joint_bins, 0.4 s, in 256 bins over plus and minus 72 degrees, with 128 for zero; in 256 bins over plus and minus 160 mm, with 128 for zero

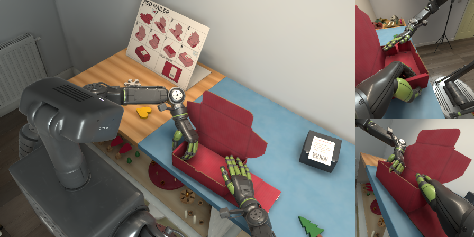R joints 35 58 -63 103 128 -14 -54, 461 -128 869, 15 58 -80, 68 52 51, 27, tips 52 105 74, 27 144 97, 5 150 106, -17 144 98, -40 123 85. L joints 68 29 -81 68 122 -77 -45, 440 73 890, -52 -7 -85, -9 100 -2, 15, tips 18 -31 123, 20 -61 124, 4 -61 123, -12 -62 121, -28 -62 109. Torso joints 438. Base. Camera -141 -454 1893, 51 47 -72, 68 -74 0

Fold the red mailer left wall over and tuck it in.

128 128 128 128 128 128 128 72 128 128 128 128 128 128 128 128 128 128 130 126 128 128 129 128 128 128 128 128 128 128 37 128 127 128 128 128 128 128 128 128 128 128 128 128 128 128 128 128 128 128
